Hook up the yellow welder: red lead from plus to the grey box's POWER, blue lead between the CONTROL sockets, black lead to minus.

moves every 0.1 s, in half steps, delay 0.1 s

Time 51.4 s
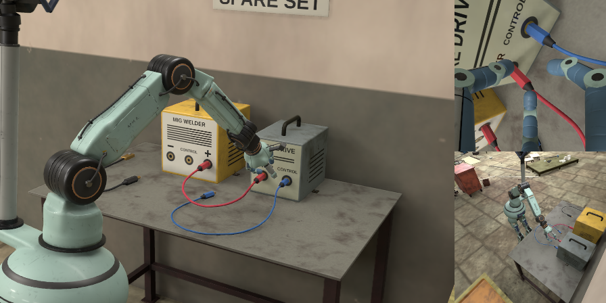C518 R528672731540570559458571444044t500470646i526515646m474515646e453573648

R400518521493512505500
R404528523494508503500
R406532524495506501500
R407534525497506501500
R407538525500506500500
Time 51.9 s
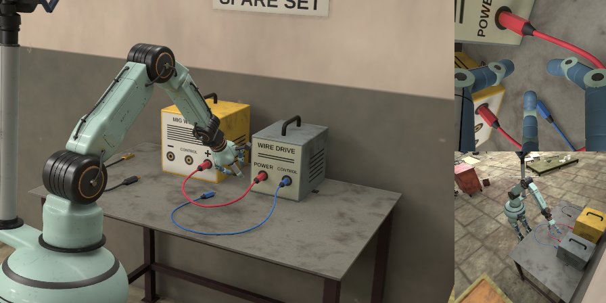C518 R502678737543575550450566443044t500470646i526515646m474515646e440570655

R412544526502508497500
R416550526505510496500
R430554522504508498500
R450552515504506498500
R469546510501504498500
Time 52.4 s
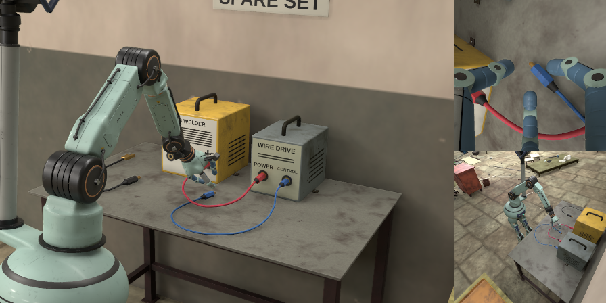C518 R481689743548573548448568448044t500470646i526515646m474515646e433575663

R486536504
R496520502499500502500
R500506500
hold
hold
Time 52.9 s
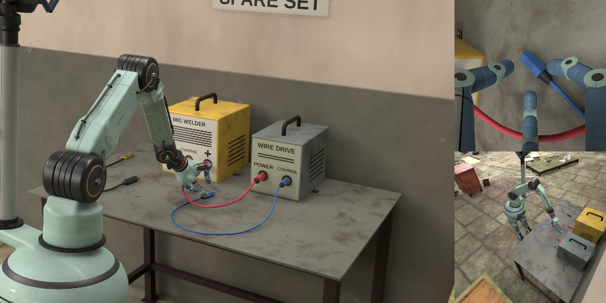C518 R477697745549573548447568450044t500470646i526515646m474515646e432580668

R500510500
R501520503
R501524503
R501524503t500505500i496498500m504498500
R500524500
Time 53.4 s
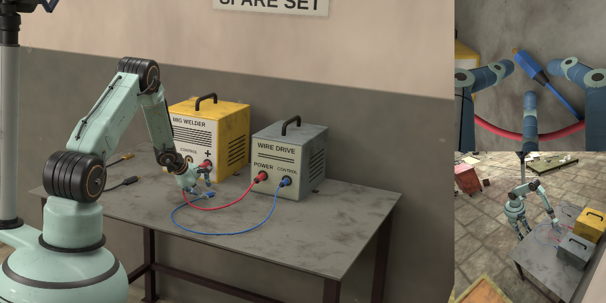C518 R477700745549573548447568449044t500470646i526515646m474515646e432583669

R500520500t500505500i496498500m504498500
R500514500t500505500i496498500m504498500
R500514500t500505500i496500501m504500501
R500512500t500505500i496501501m504501501
R500512500t500505500i497502501m504502501
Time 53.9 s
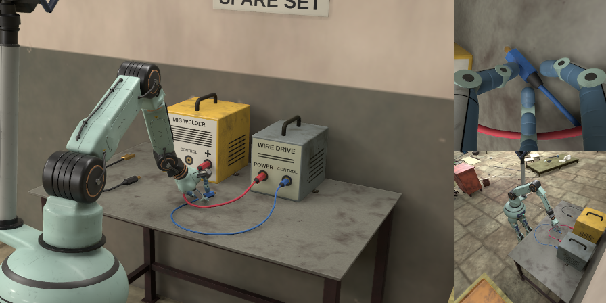C518 R477704745549573548447569450028t500478646i520508645m480508646e433586671

R500514500t500505500i496502501m505501501
R500514500t500499500i496502501
R500514500t500499499i497502501m504502501
Ri496502501m505501501
Ri496502502
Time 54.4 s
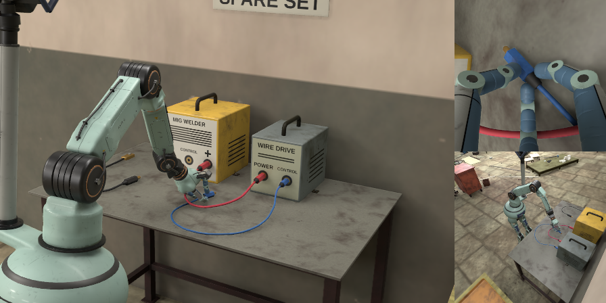C518 R477705745549572548448569450019t500479647i515505645m485504646e433586671

R502512501i500504501m501504501
Rt500505499i496502499m505502499
Rt500508498i493501498m508500497
Ri493501498
hold
R502510501
R502502501
R500492500500500500500
